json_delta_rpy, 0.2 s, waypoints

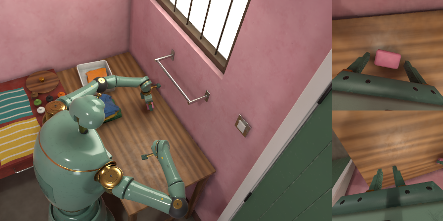R 419 -230 183, 24 18 -95, 13 97 21, 28. L 718 189 32, 21 -11 -97, -50 -86 -1, 96. Base. Camera -277 -791 1672, 49 41 -77, 74 -66 12

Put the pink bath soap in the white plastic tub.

{"right": {"position": {"x": -0.1, "y": 0.0, "z": -0.3}, "rotation": {"roll": -0.3, "pitch": 0.0, "yaw": 0.4}}, "left": {"position": {"x": 2.0, "y": -1.6, "z": -10.7}, "rotation": {"roll": 0.0, "pitch": 0.2, "yaw": 0.2}}, "base": {"forward": 0.0, "left": 0.1, "turn_left": -0.1}}
